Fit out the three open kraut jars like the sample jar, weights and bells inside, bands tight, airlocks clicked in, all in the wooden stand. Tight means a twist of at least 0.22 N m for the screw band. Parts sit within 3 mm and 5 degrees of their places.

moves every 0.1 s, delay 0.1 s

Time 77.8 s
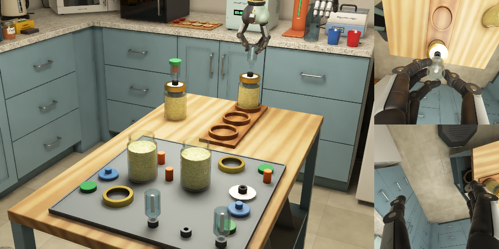C524 R636575686501600499440500420126t500425645i523574647m500574647r477574647e707480677 L557599633500600500407500536024t500520644i523482647m500478646r477504642e569503562

hold
hold
hold
L500500499498500499500
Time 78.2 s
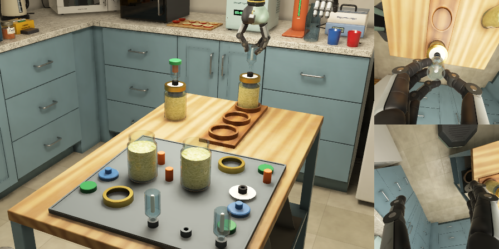C524 R635575686501600499440500420126t500425645i523574647m500574647r477574647e707479677 L557599632500600500407500536024t500520644i523482647m500478646r477504642e569503561

L499500500496500498500t500483494i500517494m500517494
L499501501496500498500
L499503500
L500505498499500500500
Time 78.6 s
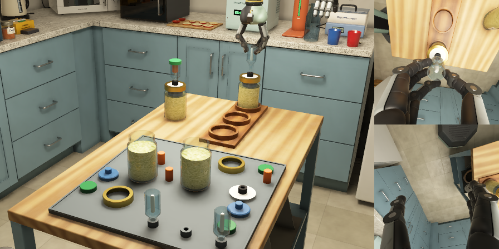C524 R636575686501600499440500420126t500425645i523574647m500574647r477574647e707479677 L556600633503600495407504535025t500521645i523482647m500479646r477504642e572504565

L501508497
L500509497
L500508498
L500507498
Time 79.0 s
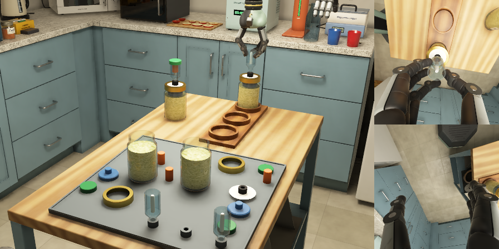C524 R635575686501600500440500420126t500425645i523574647m500574647r477574647e707479677 L556603633503600495407505535025t500521645i523483647m500479646r477504642e572506567

L501505498
L501505498
L501507498
L500510498
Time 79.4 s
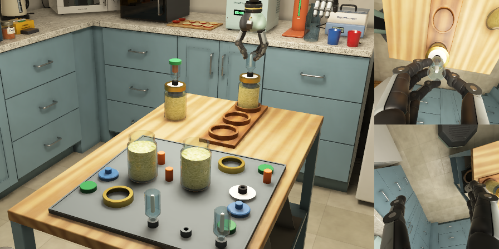C524 R636574686501600499440500420126t500425645i523574647m500574647r477574647e707479677 L556605633503600495407504535024t500521645i523483646m500479646r477504642e572508567

L500512498
hold
Lt500479491i500513496m500512497
hold
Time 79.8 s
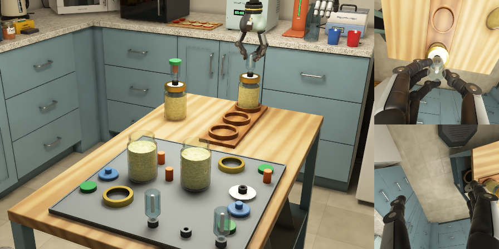C524 R636574686500600500440500420126t500425645i523574647m500574647r477574647e707479677 L556606633502600495406504535024t500521644i523483646m500479646r477504642e572509568

hold
L501504498
L501499498
L501498499
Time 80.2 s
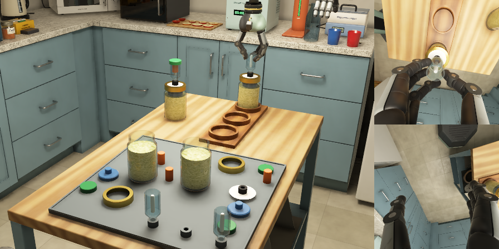C524 R636575686501600500440500420126t500425645i523574647m500574647r477574647e706480677 L556606633503600494407504535024t500519643i523481647m500477646r477504642e572509568

L501497499
hold
hold
R501499498 L501498498
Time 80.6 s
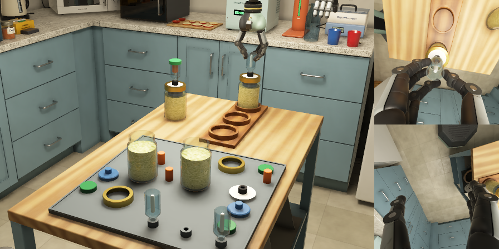C524 R635575686501600499440500420126t500425645i523574647m500574647r477574647e707480677 L556605633503600494407505535025t500519644i523481647m500477647r477504642e572508567

hold
Lt500485494i500511497r500499500
Lt500492499i500502501m500506500r500487506
Lt500514507i500476505m500486505r500449511
Lt500540506i500437495m500462503r500415499
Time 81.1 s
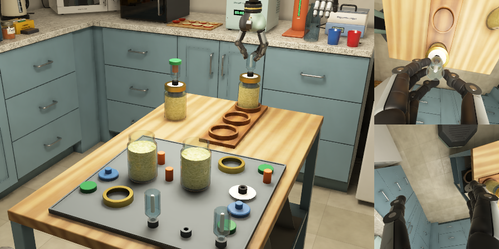C524 R635575686501600499440500420126t500425645i523574647m500574647r477574647e707479677 L556605633503600495407505535026t500520645i523479648m500476648r477496646e572508567

Lt500551501i500430486m500455499r500420487
Lt500542496m500468496r500448481
Lt500526494i500477487m500481495r500476487
Lt500511496i500488491r500487491
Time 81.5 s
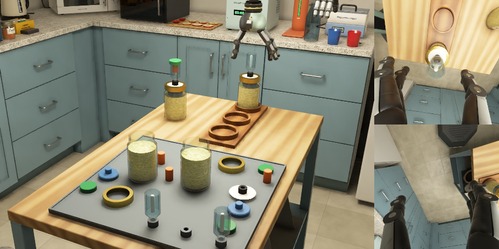C524 R636575686501600499440500420126t500425645i523574647m500574647r477574647e707480677 L556605633503600495407504535116t500567648i523409639m500432649r477410638e572508567

Lt500507497i500490492r500490492
L501498498t500502498m500501499
L501492498t500498499m500506500
L500486498t500493499m500509500
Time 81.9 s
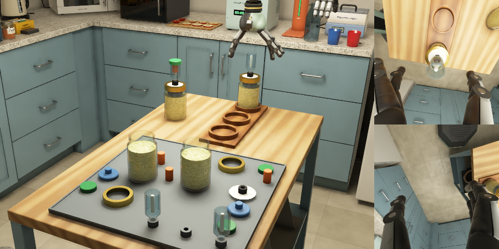C524 R635575686501600499440500420126t500425645i523574647m500574647r477574647e707480677 L556605633503600495407504535126t500574645i523399630m500427647r477399630e572508567

L499481496t500491500m500510500
L498479493500499500500t500490500m500510500
L492482486500498500500t500491500m500510500
L485487476500497500500t500493500m500510500
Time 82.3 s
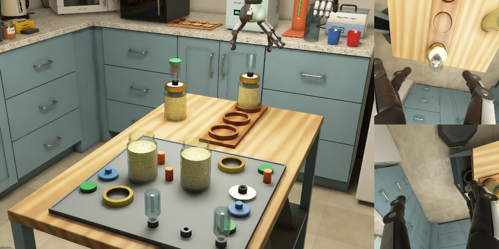C524 R636575686501600499440500420126t500425645i523574647m500574647r477574647e707479677 L555597632502600495406504534104t500563645i523398630m500441647r477397629e572504565

L477491466501497500500t500494500m500511500
L471493458501496500500t500494499m500511500
L468494454500495500500t500493499m500511500
L469495454500495500500t500492499m500511500e485494465
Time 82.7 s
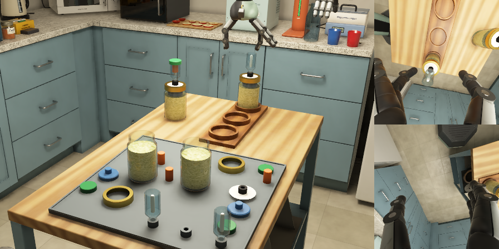C524 R635575686501600499440500420126t500425645i523574647m500574647r477574647e707479677 L544593617503600496404504529084t500555645i523398630m500454647r477397629e564500552

L469497453500495500500t500491500m500512500
L469498453500495500500t500491500m500512500
L468500453500495500500t500491500m500512500
L468502454501495501500t500491500m500505500
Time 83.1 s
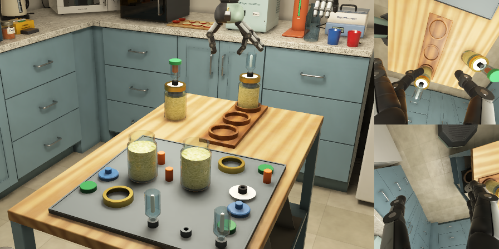C524 R636575686500600499440500420126t500425645i523574647m500574647r477574647e707480677 L531592598503600496403504522061t500546645i523398630m500468647r477397629e557498536

L468504453500494501500t500491500m500505500
L469506453500494501500t500490500m500504500
L470507455500495501500t500489500m500503500e495505476
L470510454500495500500t500495500e496506478
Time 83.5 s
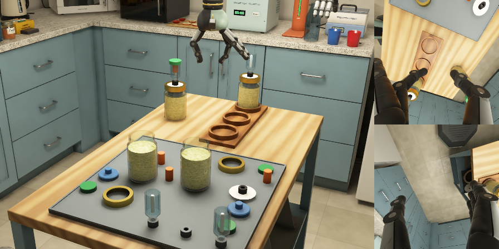C524 R635575686501600499440500420126t500425645i523574647m500574647r477574647e707480677 L517594578502600497401502514044t500536645i523398630m500474647r477397629e554500521

L470512455501495500500t500494499i500501501m500510497r500502502e496508480
L471515455501495501500t500499500i500500499m500501500r500500501
L472517456500495501500t500496500m500498500
L472520457500495501500t500496499m500502499e495521487
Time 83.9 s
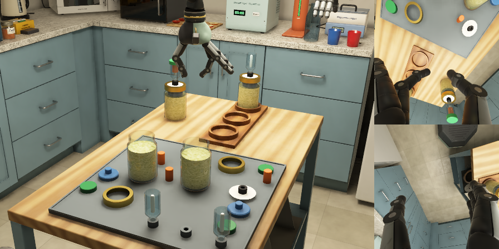C524 R635575686501600500440500420126t500425645i523574647m500574647r477574647e707479677 L503600559502600498400502507034t500531645i523399630m500478646r477397629e552503510

L473523460501495501500t500489497i500501501m500515495r500503503e495523489
L474527460500495501500t500498500i500496497m500498501r500499499e495527493
L476530463500495501500t500500501i500497497e495529497
L479534465501495501500i500496496e496532501
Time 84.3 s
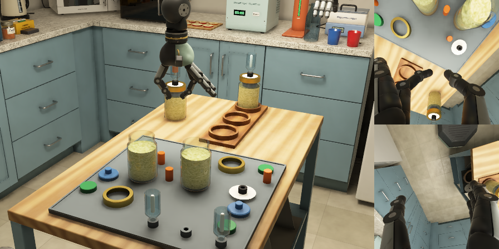C524 R635574686501600500440500420126t500425645i523574647m500574647r477574647e707480677 L491612541502600498400502499025t500525644i523401632m500482645r477399631e550512504

L482538470501495501500i500496496e496534504
L485541475500495501500i500496496e497539512
L489541482500495501500e500537516
L495538490500496501500e501532516
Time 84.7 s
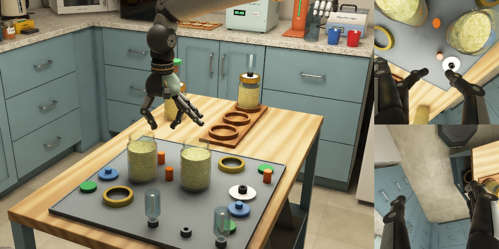C524 R635574685501600500440500420126t500425645i523574647m500574647r477574647e707480677 L483629528501600499400501491033t500527645i523401632m500476647r477398629e548526505

L498526495
L501517498500499501500
L502507499i500496496
L502502500
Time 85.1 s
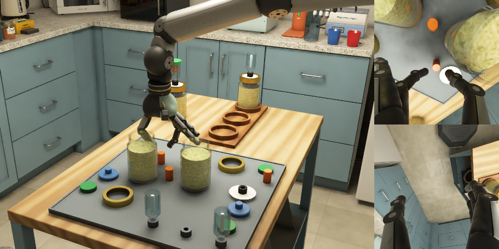C524 R635575686501600500440500420126t500425645i523574647m500574647r477574647e707480677 L482640526501600499401501488033t500527645i523402633m500476647r477398629e549536509

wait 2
L502498500i500496496
hold
L502499500
L502502500
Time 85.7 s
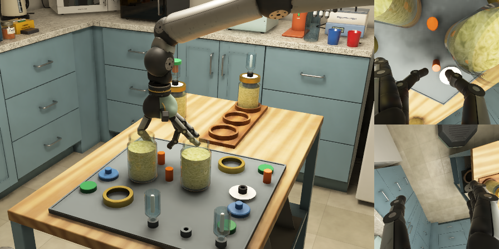C524 R635575686501600500440500420126t500425645i523574647m500574647r477574647e707480677 L481640527501600499401500488033t500527645i523402633m500476647r477398629e549537509

L503505500501500501500i500496496
L502508500
L502509499t500497500i500495496m500504500
L502509500t500495500m500505500
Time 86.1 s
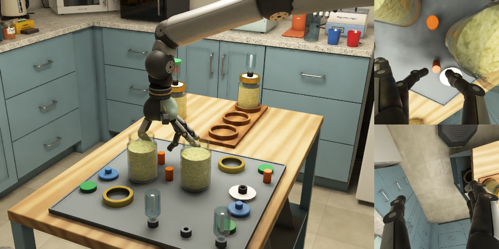C524 R635575686501600500440500420126t500425645i523574647m500574647r477574647e707480677 L481643527500600500401500488033t500527645i523402633m500476647r477398629e549538509

L502506500m500505500
L502503500t500495500m500505500
L502501499t500495500m500505500
Lt500495500m500505500
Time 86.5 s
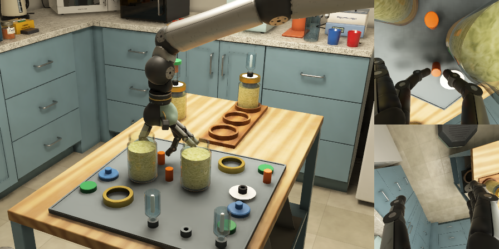C524 R635575686501600500440500420126t500425645i523574647m500574647r477574647e707480677 L481646527500600500401500488023t500522645i523399630m500481647r477398629e549541511

Lt500495500m500505500
Lt500499500m500503499
Lt500497499i500501501m500508497r500503503
Li500504503r500506505
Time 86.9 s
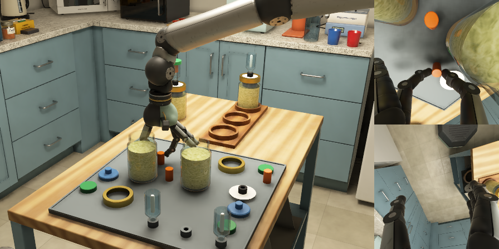C524 R635574685501600500440500420126t500425645i523574647m500574647r477574647e707480677 L481646527500600500401500488018t500519645i523398630m500484647r477398629e549541511

Lt500495498i500505504m500508497r500506505
Lt500494498i500505504r500505504
Li500506505r500505504
L504498500i500506504r500505504
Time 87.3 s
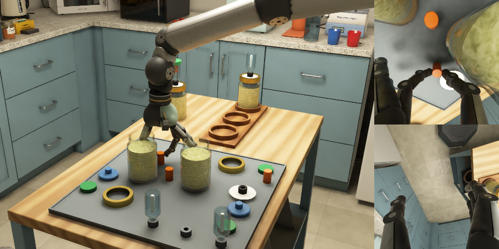C524 R635575686501600500440500420126t500425645i523574647m500574647r477574647e707480677 L481646527500600500401500488016t500519645i523404635m500485647r477404635e549541511

L504498501i500503502
Lr500501500
Li500503502r500499499
hold
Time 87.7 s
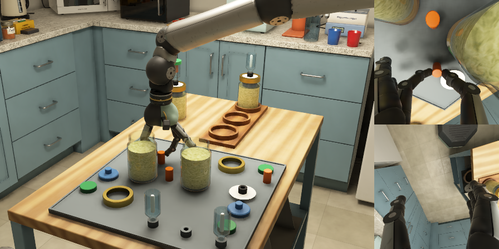C524 R635574685501600500440500420126t500425645i523574647m500574647r477574647e707480677 L482646527500600500401500488016t500519645i523408638m500485647r477409639e549541510

hold
L503494499
L503487499
L503477500
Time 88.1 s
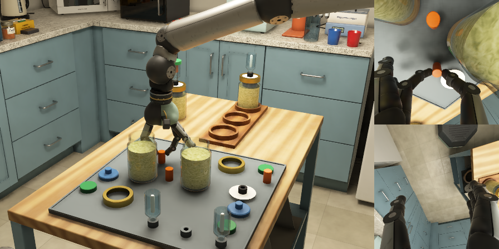C524 R635575686501600500440500420126t500425645i523574647m500574647r477574647e707480677 L482645527500600500401500488016t500519645i523411640m500485647r477410639e549540509

L504468503
L507460507
L511453512
L515451518499501499500
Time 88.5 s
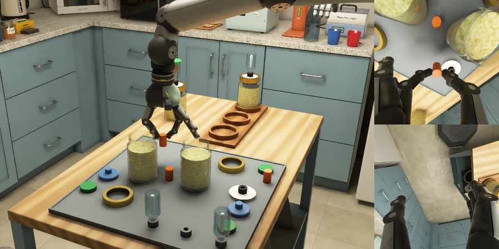C524 R635574685501600500440500420126t500425645i523574647m500574647r477574647e707480677 L483631529499600500401499488016t500519645i523411640m500485647r477410639e549531504

L518453523
L521459526
L523461529e502478502
L524465532e502476509
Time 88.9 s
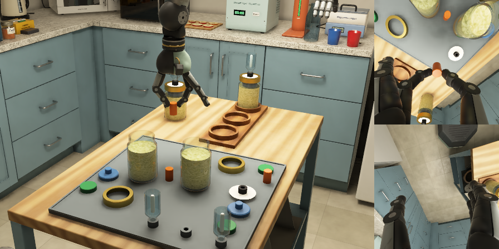C524 R635575686501600500440500420126t500425645i523574647m500574647r477574647e707480677 L491611540500600500401500489016t500519645i523411640m500485647r477410639e549520499

L526467535e503474512
L528471537e503476516
L529474539e504477518
L529478539e504480522
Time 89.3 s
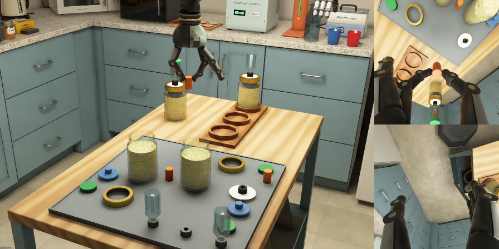C524 R635575686501600500440500420126t500425645i523574647m500574647r477574647e707479677 L502598555500600500401500489016t500519645i523411640m500485647r477410639e551509502

L530480539500501500500e503484523
L531483541e505483526
L531486541e505485529
L532489541e505490531
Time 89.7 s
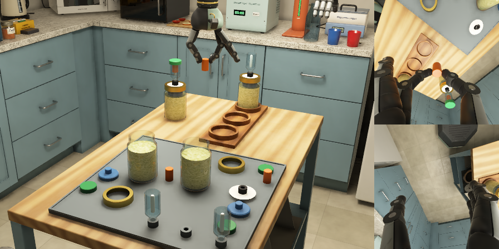C524 R635575686501600500440500420126t500425645i523574647m500574647r477574647e707479677 L514591573500600500401499490016t500519645i523411640m500485647r477410639e553500510

L531490542e505493532
L532493543e508491535
L532496543e509492537
L532498541500501499500e509497536
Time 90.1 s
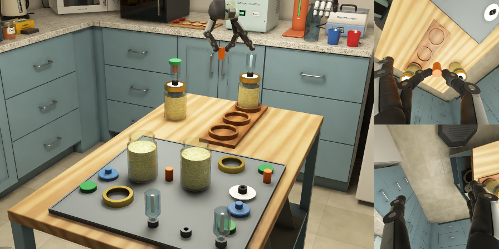C524 R635575686501600500440500420126t500425645i523574647m500574647r477574647e707480677 L528587592500600500401500490016t500519645i523411640m500485647r477410639e555495523

L532499541e509502537
L532500542e511503538
L532501542e513505539
L531501541e515506539
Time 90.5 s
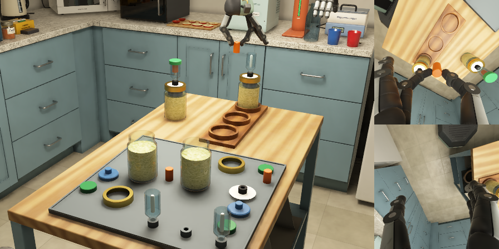C524 R635575686501600500440500420126t500425645i523574647m500574647r477574647e707479677 L541587610501600499400501491016t500519645i523411640m500485647r477410639e560495539

L531502540e517507538
L527502534e517506534
L523504527501501500500e515506528
L514505517
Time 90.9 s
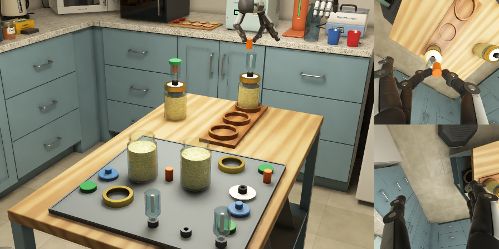C524 R636575686501600499440500420126t500425645i523574647m500574647r477574647e707480677 L554589627501600499400501491016t500519645i523411640m500485647r477410639e567497554

L507507508
L502505501
hold
hold
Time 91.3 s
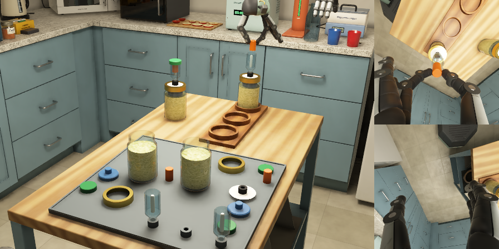C524 R635575686501600499440500420126t500425645i523574647m500574647r477574647e707479677 L557591631501600500400501491016t500519645i523411640m500485647r477410639e569499559

hold
hold
hold
hold
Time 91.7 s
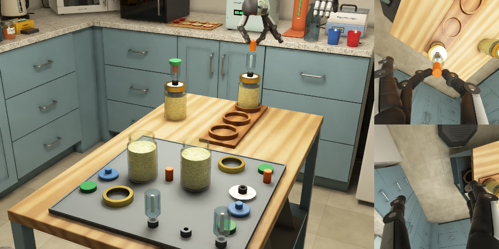C524 R636575686501600499440500420126t500425645i523574647m500574647r477574647e707480677 L557591631501600500400501492016t500519645i523411640m500485647r477410639e569499559

L499500497
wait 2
L500499498
Lm500507498
L500500498
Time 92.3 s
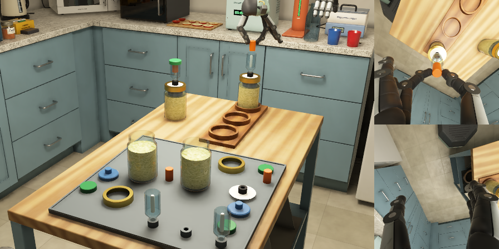C524 R635575686501600499440500420126t500425645i523574647m500574647r477574647e707480677 L556591631501600500400501491016t500519645i523411640m500485647r477410639e569499559

L500502498500500501500
L500505498500500502500
L501509498
L501511498
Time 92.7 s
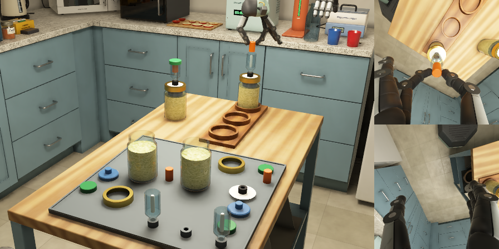C524 R636575686501600499440500420126t500425645i523574647m500574647r477574647e707480677 L556592631499600500400499492016t500519645i523411640m500484647r477410639e569499559

L500510498
L500508498
L500505498
L500502498
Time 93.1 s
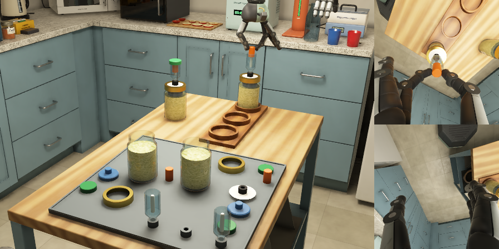C524 R635575686501600499440500420126t500425645i523574647m500574647r477574647e707480677 L556597631499600500400499491016t500519645i523411640m500484647r477410639e568502559

hold
L501500498
hold
hold
Lt500497499m500505499r500498498
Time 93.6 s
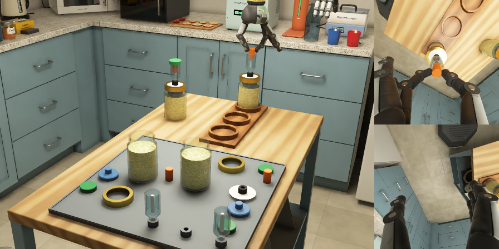C524 R636575686501600499440500420126t500425645i523574647m500574647r477574647e707480677 L556598631499600500400499491016t500519645i523411640m500484647r477410639e568502559

Lt500499500m500501500r500499500
Lt500501500m500499500
Lr500499499
Lt500501500
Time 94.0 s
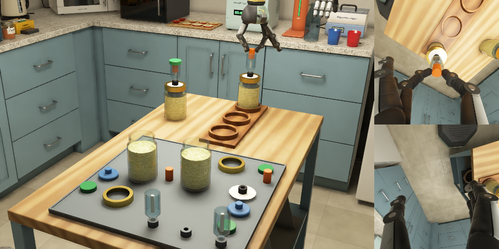C524 R636575686501600499440500420126t500425645i523574647m500574647r477574647e707480677 L556598631499600500400499491018t500519645i523411640m500483648r477410640e568502559

Lt500502500m500499500r500502501
L500499498t500504500m500496500r500502502
Lt500505500i500494496m500495500r500495497
Lt500503500i500490493r500490493
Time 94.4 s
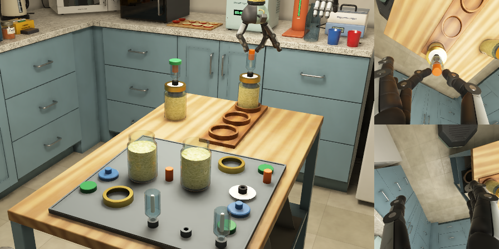C524 R636575686501600499440500420126t500425645i523574647m500574647r477574647e707480677 L556598631499600500400499492022t500521645i523411640m500481647r477411640e568502559

Li500490492m500498499
Li500492494r500494495
Lr500495496
L501498498i500497498
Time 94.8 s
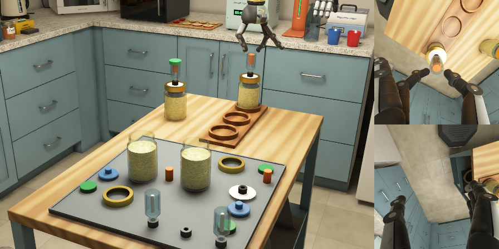C524 R636575686501600499440500420126t500425645i523574647m500574647r477574647e707480677 L556598631499600500400499491028t500524645i523402634m500478647r477402633e568502559

L501497498i500496496r500496496
L500495498r500497497
L500493498r500496497
L501491498
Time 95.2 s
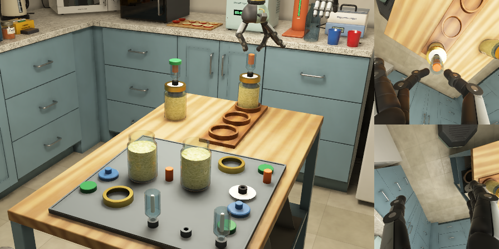C524 R636575686501600499440500420126t500425645i523574647m500574647r477574647e707480677 L556597631499600500400499492028t500524645i523399630m500478646r477401632e568502559

L501492498r500497497
L501494498
hold
hold
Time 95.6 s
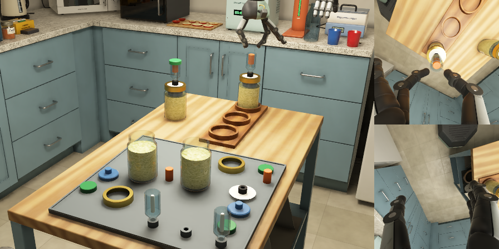C524 R636575686501600499440500420126t500425645i523574647m500574647r477574647e707480677 L556594631499600500400499491028t500524645i523398629m500478646r477398629e568500559

hold
B501496506
L500499498 B502486520
B505473538
